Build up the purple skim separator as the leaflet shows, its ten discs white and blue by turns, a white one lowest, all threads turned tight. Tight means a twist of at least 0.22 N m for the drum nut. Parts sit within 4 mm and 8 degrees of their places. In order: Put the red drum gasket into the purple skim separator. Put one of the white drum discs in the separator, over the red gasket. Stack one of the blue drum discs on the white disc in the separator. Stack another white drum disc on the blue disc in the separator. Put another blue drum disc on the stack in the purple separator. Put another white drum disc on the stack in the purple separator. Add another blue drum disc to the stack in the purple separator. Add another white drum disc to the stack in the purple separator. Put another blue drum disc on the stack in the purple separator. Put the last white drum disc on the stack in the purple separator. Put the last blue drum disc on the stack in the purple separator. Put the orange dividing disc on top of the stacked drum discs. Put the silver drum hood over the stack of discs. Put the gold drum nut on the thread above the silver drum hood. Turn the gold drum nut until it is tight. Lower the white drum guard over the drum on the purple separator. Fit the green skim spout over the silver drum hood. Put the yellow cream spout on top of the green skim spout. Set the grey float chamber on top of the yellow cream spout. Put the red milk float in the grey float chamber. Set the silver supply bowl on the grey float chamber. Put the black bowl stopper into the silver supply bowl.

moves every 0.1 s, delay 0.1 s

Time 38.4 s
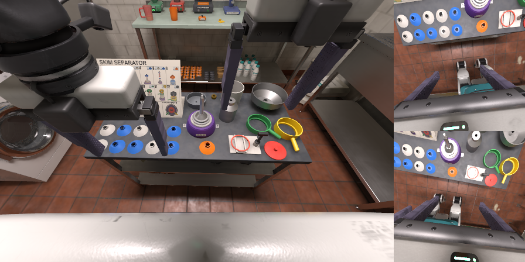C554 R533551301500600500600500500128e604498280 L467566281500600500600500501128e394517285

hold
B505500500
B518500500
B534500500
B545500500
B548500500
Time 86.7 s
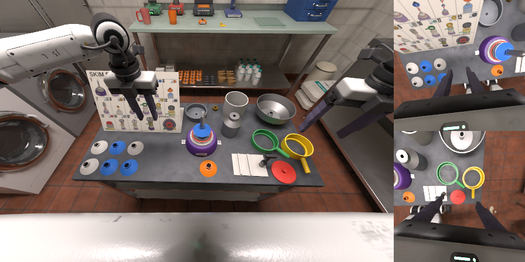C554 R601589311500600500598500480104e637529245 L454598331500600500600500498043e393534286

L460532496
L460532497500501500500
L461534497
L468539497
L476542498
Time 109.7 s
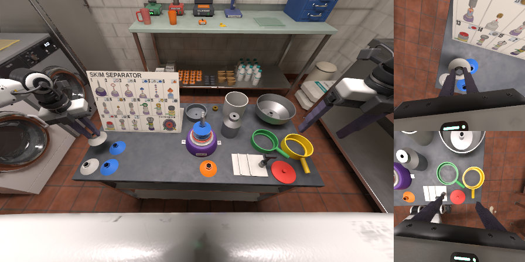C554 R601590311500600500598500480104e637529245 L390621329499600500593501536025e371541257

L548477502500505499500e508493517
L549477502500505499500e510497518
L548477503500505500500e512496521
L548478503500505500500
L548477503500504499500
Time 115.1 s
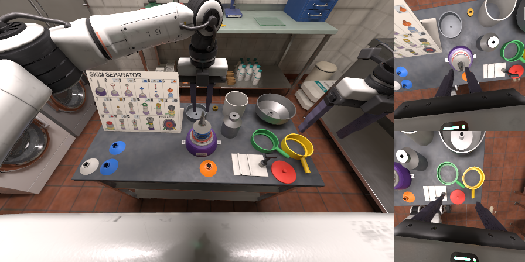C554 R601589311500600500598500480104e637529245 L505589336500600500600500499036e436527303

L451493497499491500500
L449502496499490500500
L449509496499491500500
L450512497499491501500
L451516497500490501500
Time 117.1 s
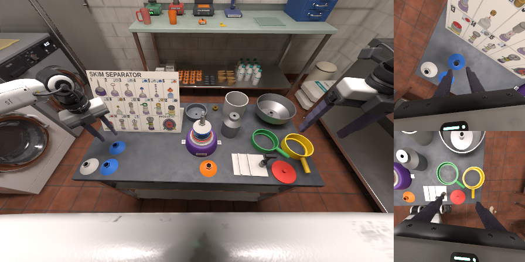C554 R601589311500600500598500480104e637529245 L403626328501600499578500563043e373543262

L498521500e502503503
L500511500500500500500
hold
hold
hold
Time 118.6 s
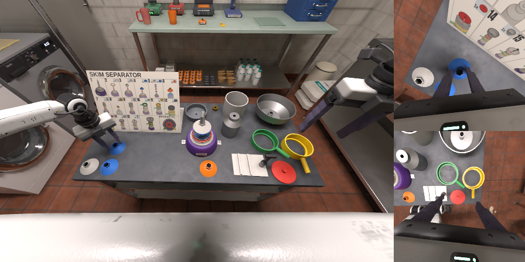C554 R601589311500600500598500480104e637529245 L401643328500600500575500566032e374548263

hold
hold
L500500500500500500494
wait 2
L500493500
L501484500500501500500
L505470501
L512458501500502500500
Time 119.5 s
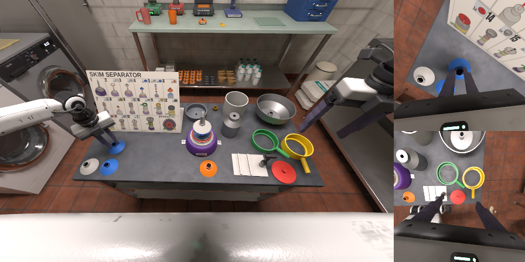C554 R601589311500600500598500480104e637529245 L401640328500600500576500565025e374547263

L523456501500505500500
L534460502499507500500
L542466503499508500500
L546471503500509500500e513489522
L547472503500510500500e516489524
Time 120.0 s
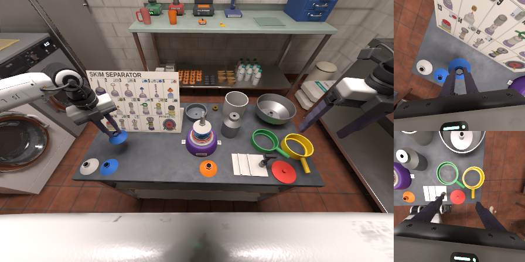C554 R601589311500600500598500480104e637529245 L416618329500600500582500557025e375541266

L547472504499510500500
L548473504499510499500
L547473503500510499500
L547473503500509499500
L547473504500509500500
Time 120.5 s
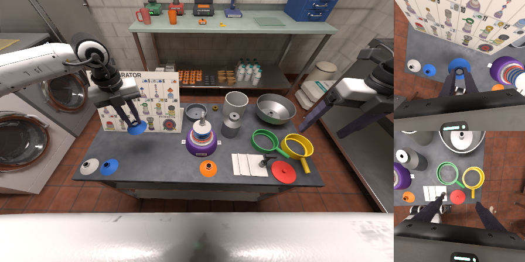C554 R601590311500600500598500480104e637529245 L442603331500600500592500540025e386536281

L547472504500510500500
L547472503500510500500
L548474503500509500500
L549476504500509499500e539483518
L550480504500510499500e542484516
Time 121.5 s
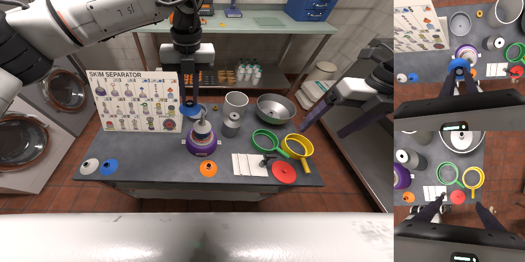C554 R601589311500600500598500480104e637529245 L498580335499600500600501504025e432524302

L517508502500504499500
L506508501
hold
hold
hold
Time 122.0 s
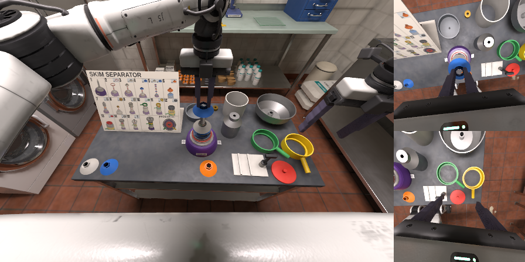C554 R601589311500600500598500480104e637529245 L507584336500600500600500497025e440525303

L500505500
L499511500
L499521500
L500528500
L500527500
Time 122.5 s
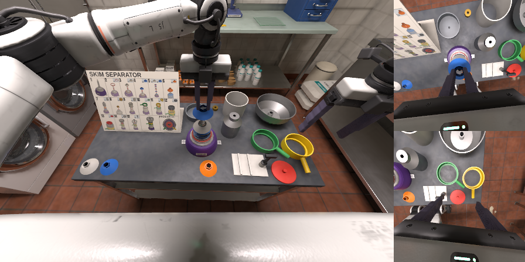C554 R601589311500600500598500480104e637529245 L507589336500600500600500497025e439528303

L500520500501500500500
L500517500
L500517500
L500518500
L500518500
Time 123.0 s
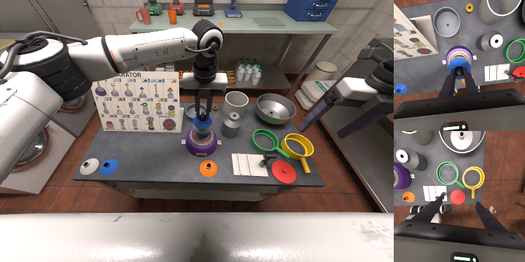C554 R601589311500600500598500480104e637529245 L507601336500600500600500498025e439534303

L500513500
L500507500500500500511
L500503500
hold
hold
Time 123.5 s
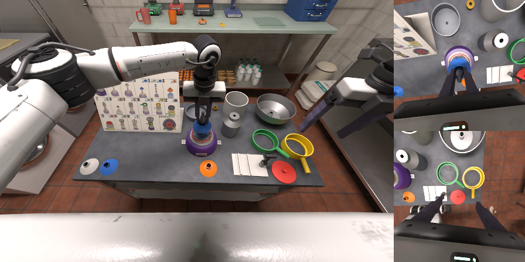C554 R601589311500600500598500480104e637529245 L507607336500600500600500498025e439537303

hold
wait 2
L500494500
L500485500
L499471500
L498459500500499500500
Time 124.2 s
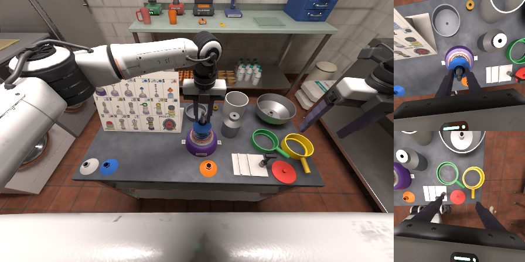C554 R601589311500600500598500480104e637529245 L507605336500600500600500498036e439536303

L490454497500498500500
L481456495500496500500
L468468492499493500500
L457481489499490500507
L451492488499489500500
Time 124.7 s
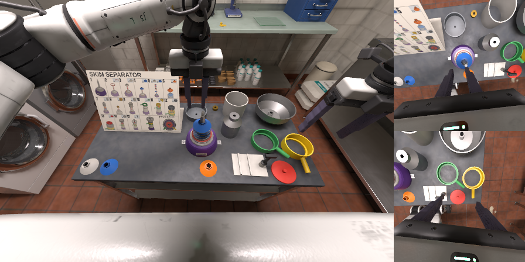C554 R601589311500600500598500480104e637529245 L501583334500600501600500502036e430525302

L449500488499489501500
L450505488499488501500
L450508488500488500500
L450511488500489500500
L451513488499489501500
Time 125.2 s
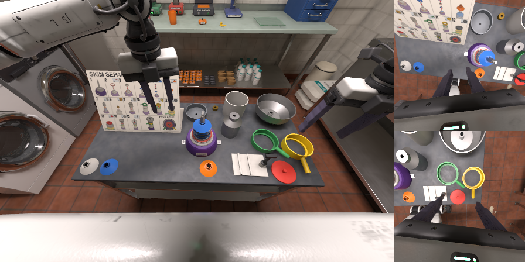C554 R601589311500600500598500480104e637529245 L470582327500600501596499526043e404526293

L452516488499488501500
L453519488499488500500e464506469
L453521488499489500500e468507468
L454521489500489501500
L454521489500489501500
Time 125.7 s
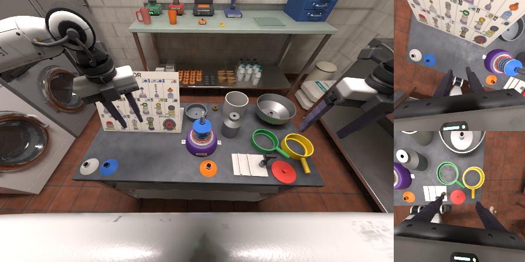C554 R601589311500600500598500480104e637529245 L444591320501600500588499547043e383531276

L454521489499489500500
L453521489499488500500
L454521489500488500500
L454522489500489501500
L454522489500489501500
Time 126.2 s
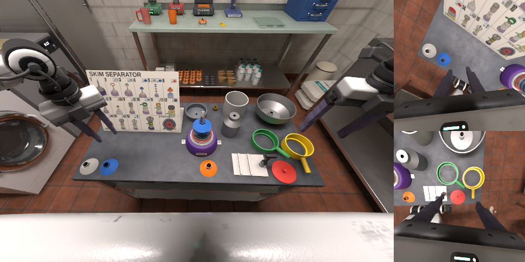C554 R601589311500600500598500480104e637529245 L418603314501600500576500566043e370536256

L454521489500489501500
L454521488500489500500
L453522489500489500500
L455523489500489501500
L461529490500490501500
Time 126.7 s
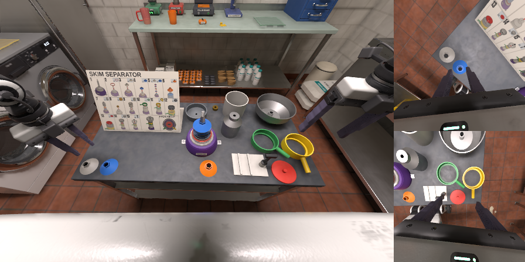C554 R601589311500600500598500480104e637529245 L392615307501600500560500580043e365537238

L468535492500492500500
L480536496500495500500
L491532498
L498521500
L500510500
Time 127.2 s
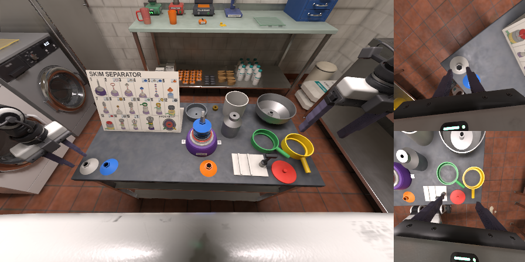C554 R601589311500600500598500480104e637529245 L377633304501600499549500587043e364539235

L500503500
L500501500
hold
hold
L500504500
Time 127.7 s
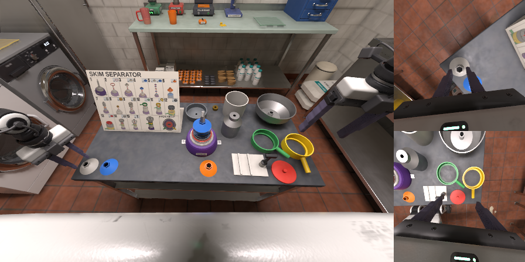C554 R601589311500600500598500480104e637529245 L377636304500600500549500587043e364539236

L500510500
L500514500500501500500
L500514500500502500500e500499506
L501511500
L501505500501501500477
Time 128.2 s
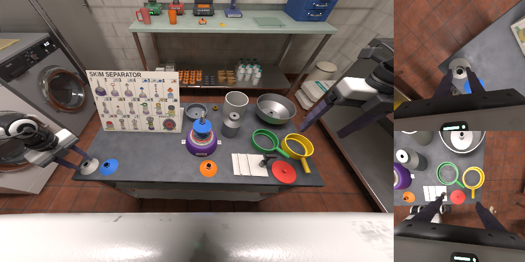C554 R601589311500600500598500480104e637529245 L377642304500600500551500586043e365540238

L500503499
L499502500
hold
hold
hold
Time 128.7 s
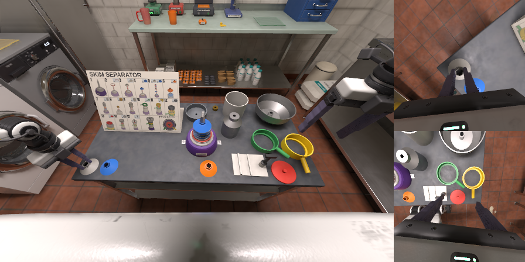C554 R601590311500600500598500480104e637529245 L377644304500600500551500586024e365540238

hold
L500500500500500500494
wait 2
L500493500
L501483500
L506469501500501500500
L513459503500503500500
L524458506499506500500
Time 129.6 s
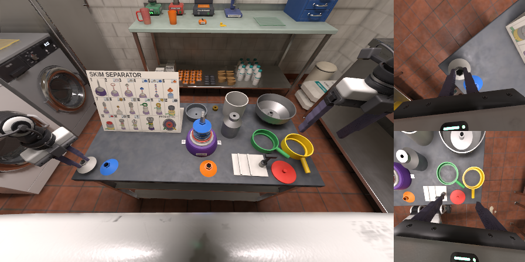C554 R601589311500600500598500480104e637529245 L378638304500600500552500586025e364539236

L535463509499508500500
L543470511500510500500
L547475511500511500500
L549477512499511500500
L549478512499511500500
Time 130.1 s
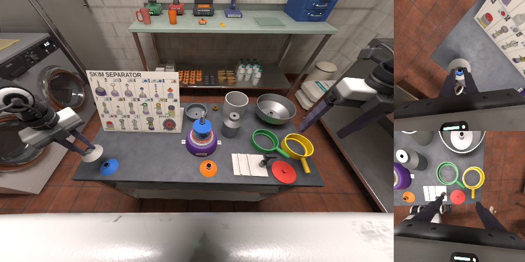C554 R601589311500600500598500480104e637529245 L395618308499600501564500577025e365538242

L548478512500512499500e511496534
L548477512500512499500e514493536
L548477512500511499500
L548478512500511500500
L548477512500511500500
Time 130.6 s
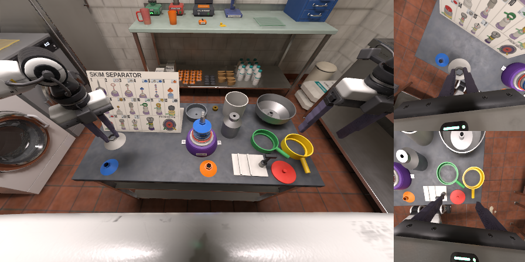C554 R601590311500600500598500480104e637529245 L425604316500600500580500560025e373536262

L548477512500511499500
L548477512500511499500
L548477512500512500500e532487533
L548478512500512500500e536484531
L549479512501511499500
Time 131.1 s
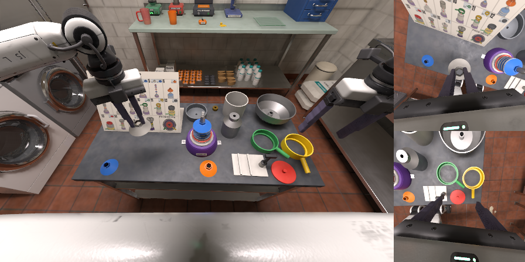C554 R601590311500600500598500480104e637529245 L452591322499600500592501540025e389531283

L550481512501511499500
L550484512500512500500
L551489513500512500500
L553493513501512499500
L553497513501512499500
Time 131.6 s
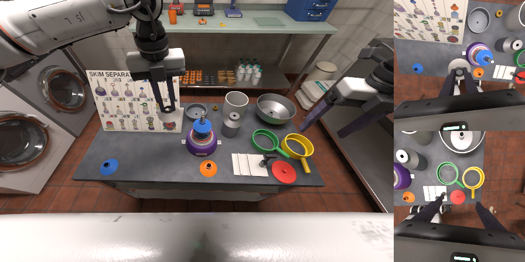C554 R601589311500600500598500480104e637529245 L480581329499600499598501519025e413525297

L551501513501511500500
L543504511501510500500
L533507509501507499500
L518508506501504499500
L506507502
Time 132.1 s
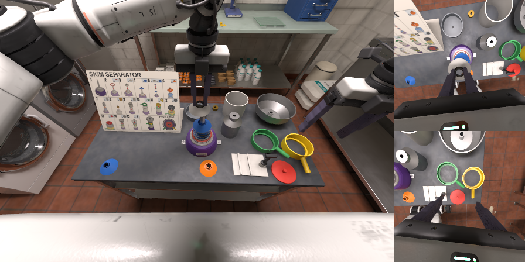C554 R601589311500600500598500480104e637529245 L505582335499600500600501499025e439524302

L501504500
hold
hold
L499506501
L499514501
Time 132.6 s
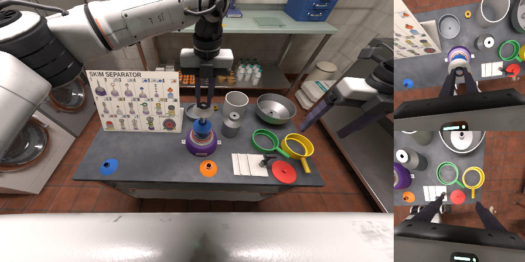C554 R601589311500600500598500480104e637529245 L507584336500600500600500498025e440525303

L500525501
L500532501
L500528500
L500521500
L500519500
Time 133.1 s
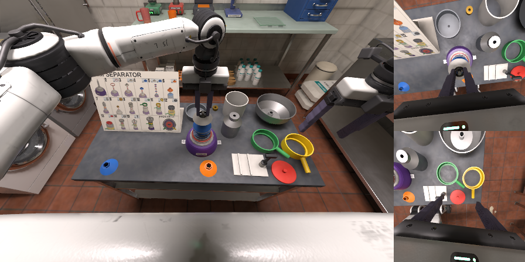C554 R601589311500600500598500480104e637529245 L507597336500600500600500498025e439532303

L499519500
L500514500
L500508500500500500511
L500503500
L500501500
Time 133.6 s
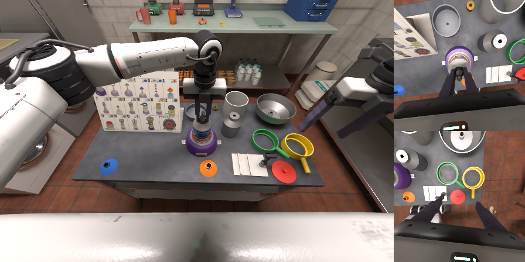C554 R601589311500600500598500480104e637529245 L507605336500600500600500498025e439536303

L500501500
hold
hold
hold
hold
L500494500
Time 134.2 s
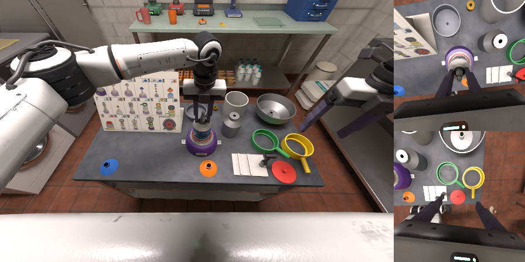C554 R601589311500600500598500480104e637529245 L507605336500600500600500498036e439536303

L500485500
L499470500
L496460499
L485458496500499500500
L473464491499498500507
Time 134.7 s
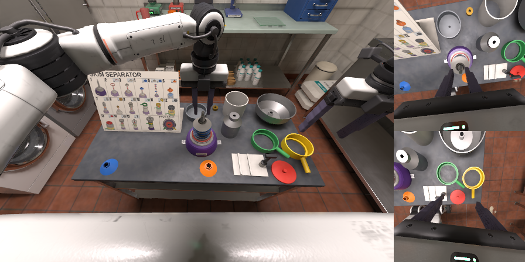C554 R601589311500600500598500480104e637529245 L506593336500600501600500498036e438530303

L462475488499497500500
L454487486500496500500
L451495485500496500500
L450500485499496500500
L450506485499496500500
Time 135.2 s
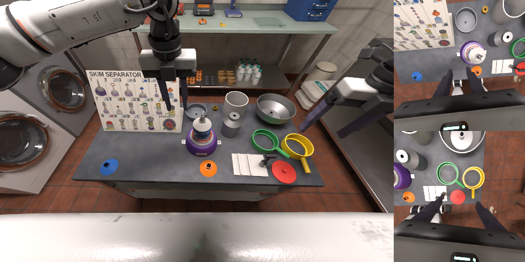C554 R601589311500600500598500480104e637529245 L482581329501600501600499505043e416525299

L451511485499496501500e456505478
L453516485499496501500e458506475
L454520485499496500500
L455524486499497501500
L456525487499497501500
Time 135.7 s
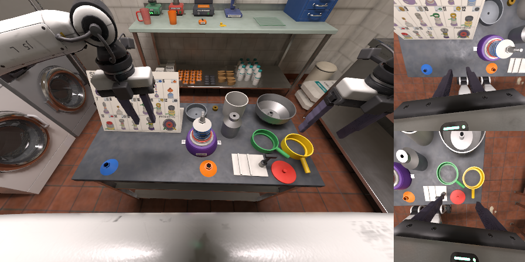C554 R601590311500600500598500480104e637529245 L455590320501600501599499512043e391530285

L456525487499496500500
L456525487500496500500
L456526486500496501500
L457526486500496501500
L457525487500497500500
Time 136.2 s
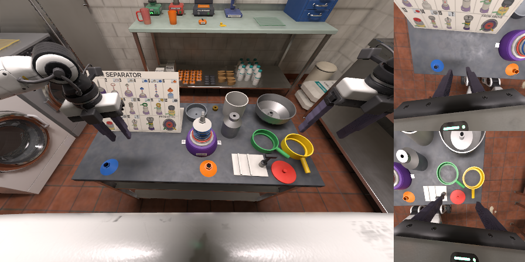C554 R601589311500600500598500480104e637529245 L431604313500600500598500520043e375537266

L456525487500497500500
L456525487500496501500
L458527487500496501500
L464533489500497500500
L471538492500498500500
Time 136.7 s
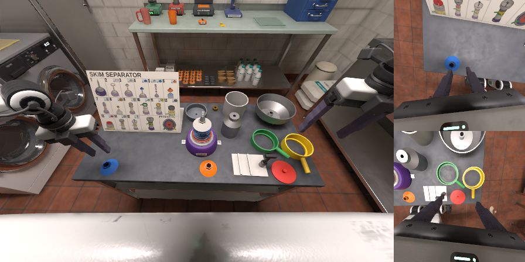C554 R601589311500600500598500480104e637529245 L407619305500600500597500526043e366539245

L482537495500498501500
L492532497
L498521500
L500511500
L501504500
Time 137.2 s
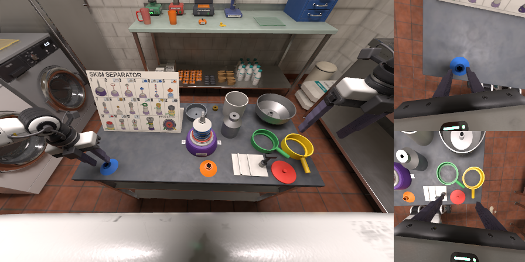C554 R601589311500600500598500480104e637529245 L400635303500600500596500528043e365541242

hold
hold
hold
L500505500
L500510500
L500513500
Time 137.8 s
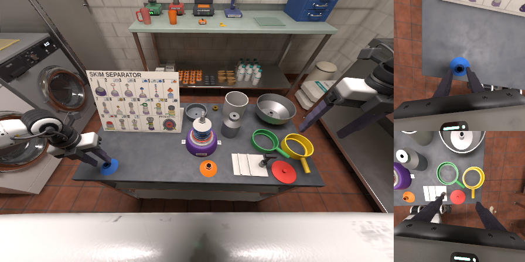C554 R601589311500600500598500480104e637529245 L400637303500600500596500528043e366542242

L500514500e501499506
L500511500e501500504
L500505501500500500477e500501501
L500503499
L500502500
